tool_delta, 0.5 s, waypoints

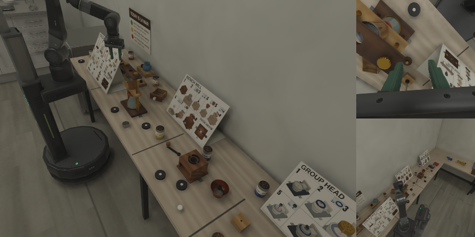R -356 637 1348, 0 100 0, -99 0 16, 44. Base. Camera 982, 4 64 77, 100 -7 0

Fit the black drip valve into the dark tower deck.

R500519497499500488500
